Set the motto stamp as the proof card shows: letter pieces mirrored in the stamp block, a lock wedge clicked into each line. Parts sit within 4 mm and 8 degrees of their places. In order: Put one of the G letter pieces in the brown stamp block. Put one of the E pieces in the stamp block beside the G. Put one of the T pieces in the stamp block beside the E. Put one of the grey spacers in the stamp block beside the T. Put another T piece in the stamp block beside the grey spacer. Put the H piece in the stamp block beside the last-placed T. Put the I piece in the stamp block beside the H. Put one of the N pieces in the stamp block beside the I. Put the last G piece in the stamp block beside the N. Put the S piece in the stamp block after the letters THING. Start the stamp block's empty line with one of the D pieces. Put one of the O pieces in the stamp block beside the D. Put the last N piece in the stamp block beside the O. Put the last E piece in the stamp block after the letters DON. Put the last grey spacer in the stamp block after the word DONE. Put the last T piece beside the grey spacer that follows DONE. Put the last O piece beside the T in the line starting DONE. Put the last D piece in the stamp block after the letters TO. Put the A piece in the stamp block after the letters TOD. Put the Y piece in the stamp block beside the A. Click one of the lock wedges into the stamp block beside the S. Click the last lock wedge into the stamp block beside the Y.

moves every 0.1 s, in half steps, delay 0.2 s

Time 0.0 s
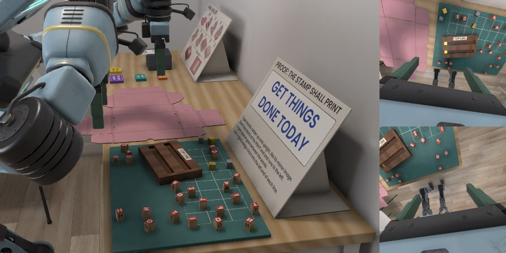C524 R455587457500600500513500401110e448568388 L478590544499600500513500401110e435568599

hold
B500502502
B501507508
B502513516
B503519523
B503525529
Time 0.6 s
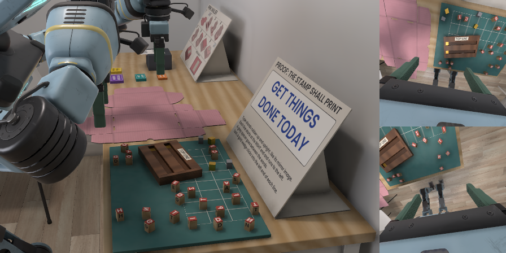C524 R456587461500600500516500401110e451568394 L477590549499600501515501401110e433568604

B504529534
B504532538
B504534540
B504534540
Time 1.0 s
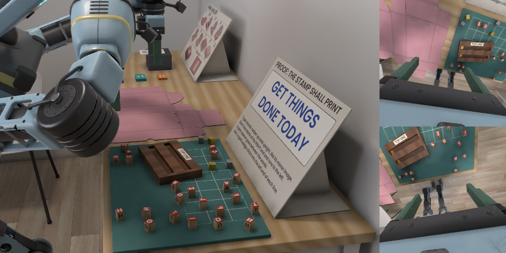C524 R459587485500600500526500403110e460568416 L471590574499600500525500403110e421568623

B504533539
B504530536
B503527532
B502522527
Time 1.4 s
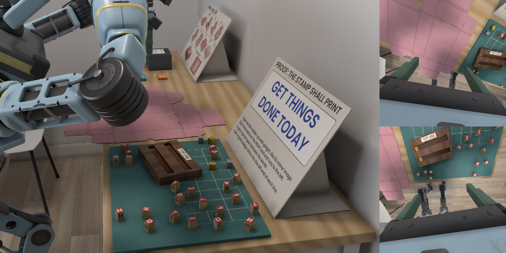C524 R458587513500600500537500407110e468568444 L459590603499600500536500407110e404568645

B502517520
B502510513
hold
hold
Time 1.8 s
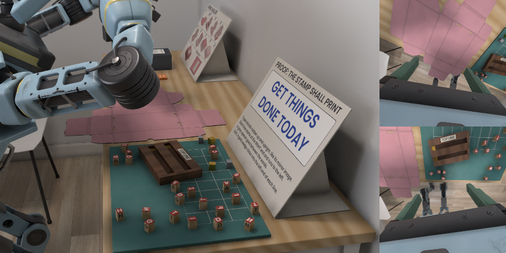C524 R457587527500600499543500410110e471568460 L452590618500600500542500409110e394568656

hold
hold
hold
hold
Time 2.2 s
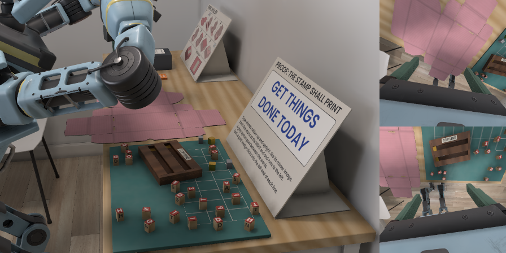C524 R457587527500600500543500410110e471568460 L452590617499600500542500409110e394568656

hold
hold
R503510486500506500460e493498476
R509522469500514500460e482496448
R517538443500526500460e467496419
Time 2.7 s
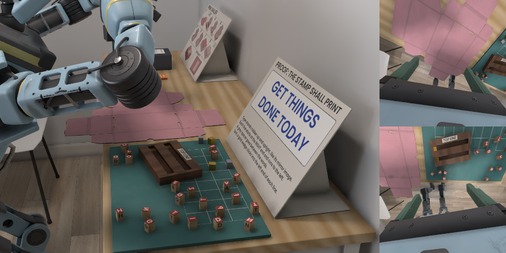C524 R457588527500600500543500410110e470567458 L452590617499600500542500409110e394568656

R523554423500536500460e454506397
R527562411500540500460e449528393
R526562409500542500464e448544403
R526562409500542500500
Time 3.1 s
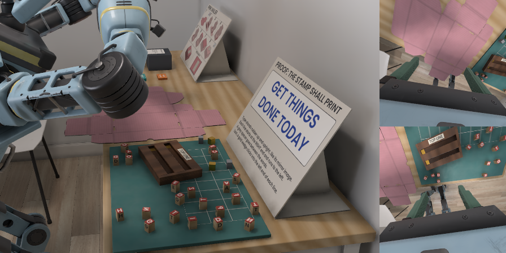C524 R461597513500600500522500402059e461570437 L452590617499600500542500409110e394568656

R528564408500542500500
R528564408500542500500
R526564409500542500500
R526564409499542498500
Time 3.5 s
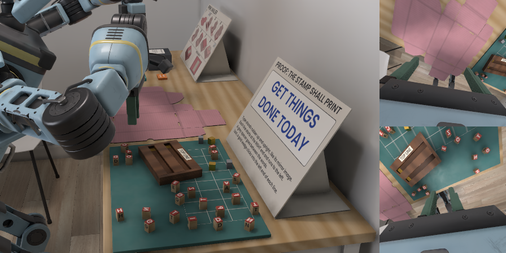C524 R467612492499600500489500401030e447581419 L452590617499600500542500409110e394568656

R528564408499542498500
R528562408500542500500
R526562409500542500500
R527562411499540498500
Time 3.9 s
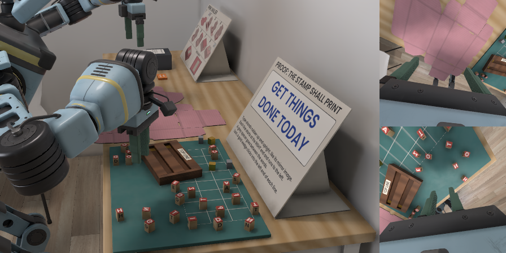C524 R473626472499600500458500409030e430588407 L452590617499600500542500409110e394568656

R527558418499538498500e455510480
R518544437500528500500e469510488
R511526460500518500500
R507512481
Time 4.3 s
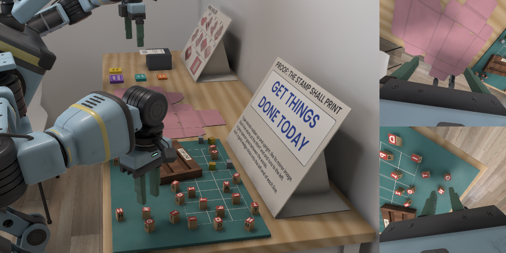C524 R478639453499600500433500426030e419590403 L452590617499600500542500409110e394568656

hold
hold
hold
R497512499499500498500
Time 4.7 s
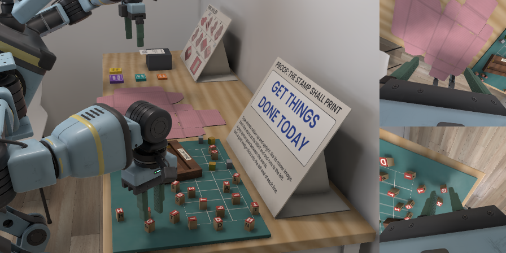C524 R480642449499600500429500429030e418590403 L452590617499600500542500409110e394568656

R496526498
R497530499501500497500
R500526500
R500518500500500500500
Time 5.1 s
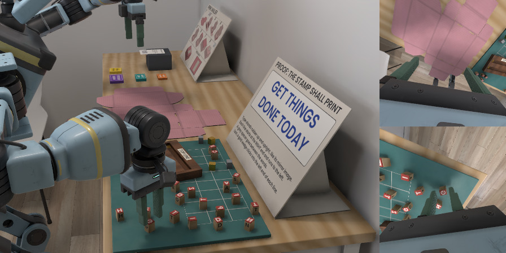C524 R479646449501600500429501429030e417590402 L452590617499600500542500409110e394568656

R500510500500500500485
R500506500
R500502500
hold
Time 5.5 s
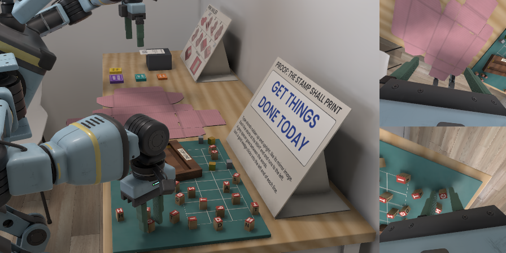C524 R479649449501600500429501429030e417590402 L452590617499600500542500409110e394568656

hold
hold
hold
hold
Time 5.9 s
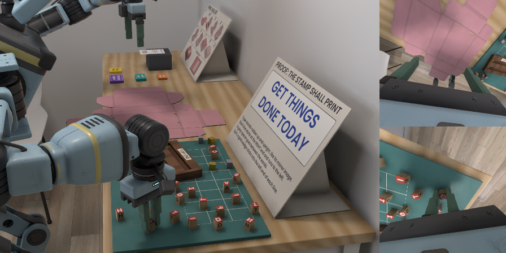C524 R479649449501600500429501429017e417590402 L452590617499600500542500409110e394568656

R500496500
R500478500
R499456503500502500500
R501444509500514500500
R506444517500530500500
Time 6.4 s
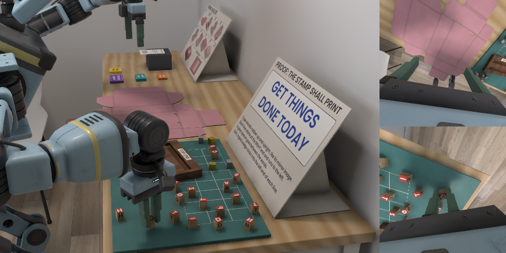C524 R479644449501600500429501430017e417590402 L452590617499600500542500409110e394568656

R509466534501556502500
R513490548501580502500
R516500553498592501500
R517500555500594500500
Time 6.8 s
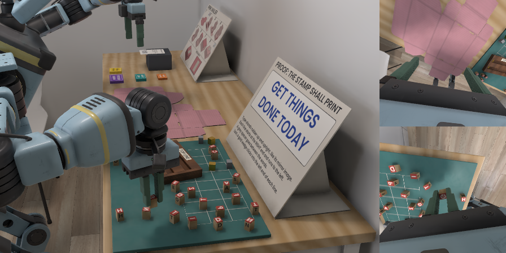C524 R481636456501600500407501464017e423589405 L452590617499600500542500409110e394568656

R516500556500596500500
R514500557500598500500
R517500558502598499500
R517500558502598499500e548494532
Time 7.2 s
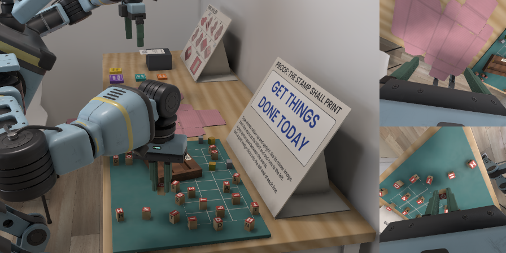C524 R485636469500600499406501535017e435588410 L452590617499600500542500409110e394568656

R517500558500598500500e549490534 Le497496499
R517500558500598500500e548492536
R517498558502600499500e545496538
R515500559502600499500e543496539
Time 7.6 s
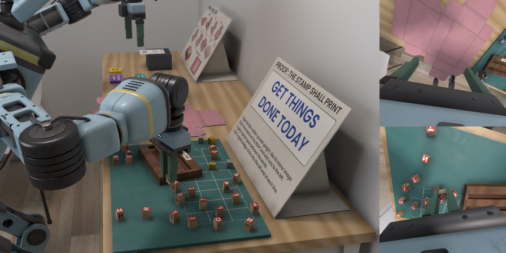C524 R488636481500600499455501589017e446587418 L452590617499600500543500409110e394568656

R516502561500602500500e545492543
R517500562500602500500
R517498562502604499500
R516502561503604501500
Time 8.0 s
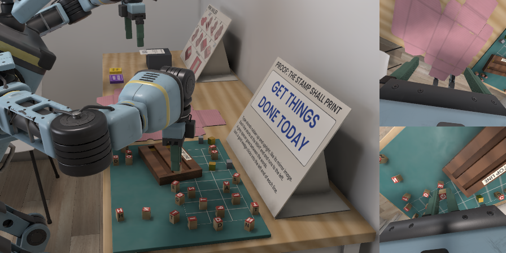C524 R492636495499600499531501595017e456585427 L452590617499600500542500409110e394568656

R517506558501602502500
R512508547500580500500e528492542
R508506533500552500500
R505502516502528499500
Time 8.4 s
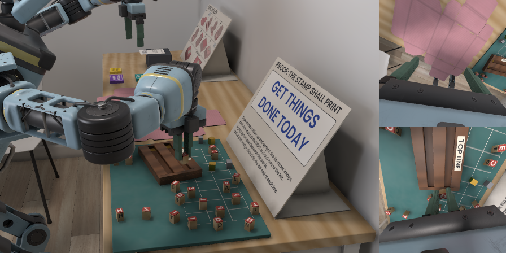C524 R496638507499600500586501551017e463585437 L452590617499600500542500409110e394568656

hold
R500500500500502500500
R500500500
hold
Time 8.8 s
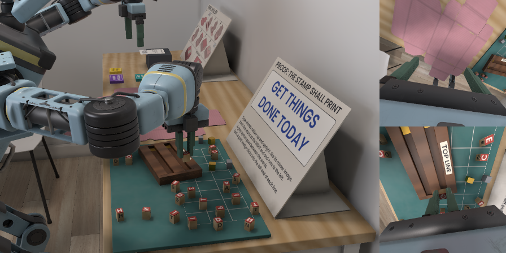C524 R496638509499600500592500540017e464585439 L452590617499600500542500409110e394568656

R503514498
R505530497501498497500
R504534495
R503528493499500498500
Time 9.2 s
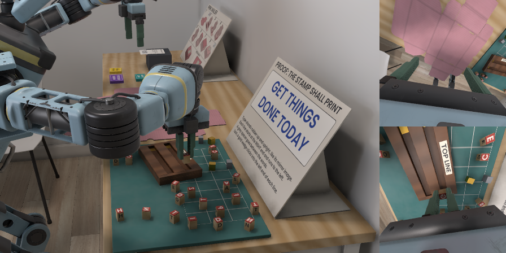C524 R497641509500600501592500540017e464586438 L452590617499600500542500409110e394568656

R502518496
R502508499500500500513
hold
hold
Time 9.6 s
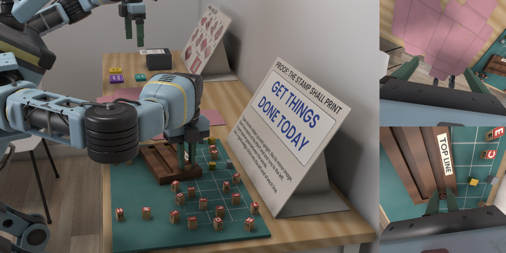C524 R497645508501600500592499540018e464587438 L452590617499600500542500409110e394568656

hold
hold
R499492498
R499482498
R498474492500492500500
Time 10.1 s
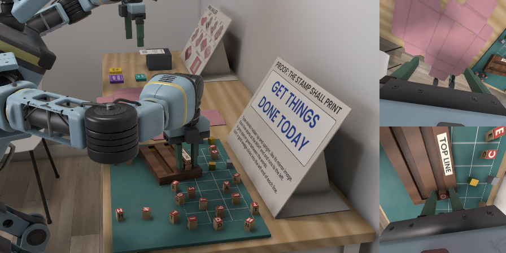C524 R497645508500600500592500540030e464587438 L452590617499600500542500409110e394568656

R493472481500480500500
R487482459500460500500
R480494437500438500500
R478506429500432500500
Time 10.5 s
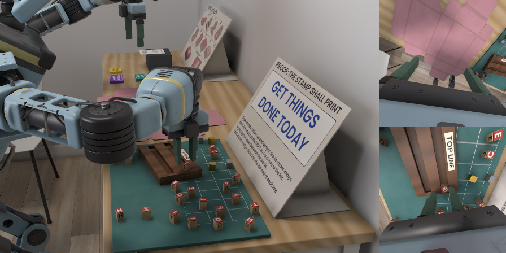C524 R496640503500600500584499555030e461586433 L452590617499600500542500409110e394568656

R480516437500438500500
R487520459500458500500
R493518481500480500500
R499512494
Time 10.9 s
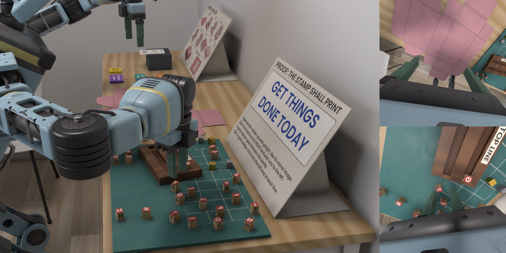C524 R491642490500600501552499585030e452588423 L452590617499600500542500409110e394568656

hold
hold
hold
R500516500499498498500
R502532499
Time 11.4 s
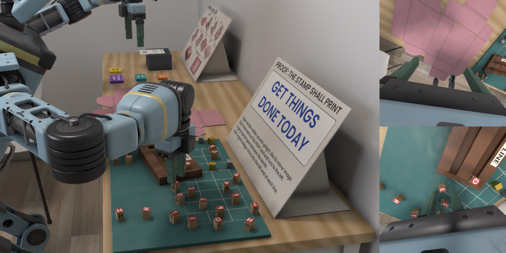C524 R491644489500600501550499587030e451588422 L452590617499600500542500409110e394568656

R502528499499498498500
R502514499500498500484
R500506500500500500500
hold
